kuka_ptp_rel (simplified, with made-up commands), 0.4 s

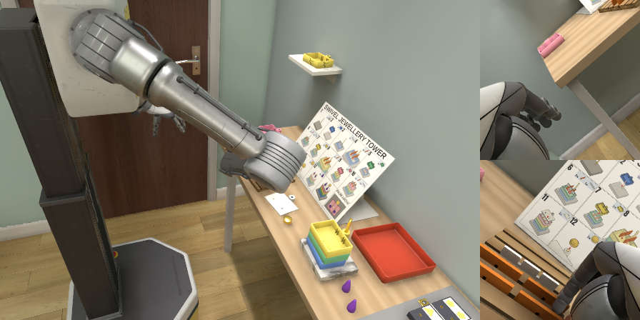R joints 52 42 -104 108 -5 -66 112, 543 -104 835, 13 2 -99, 99 11 13, 3, tips 16 37 134, 17 64 136, 7 47 80, -11 43 71. L joints -50 11 -12 134 0 -40 0, 246 310 833, 13 5 -99, -99 5 -13, 104, tips 9 10 133, 25 -112 135, 7 -113 135, -11 -113 131. Torso joints 858. Base. Camera 101 -895 1550, 31 75 -58, 94 -33 6

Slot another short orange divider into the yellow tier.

R: PTP_REL {A1 0.00, A2 -0.09, A3 -0.14, A4 -0.14, A5 -0.08, A6 0.04, A7 0.16}
R: GRIP(1.8)
R: SET_thumb({thumb_x -0.1, thumb_y 1.1, thumb_z 0.0})
R: SET_index({index_x 0.1, index_y -2.5, index_z -0.1})
L: PTP_REL {A1 0.01, A2 -0.01, A3 0.00, A4 -0.05, A5 0.00, A6 0.04, A7 -0.01}
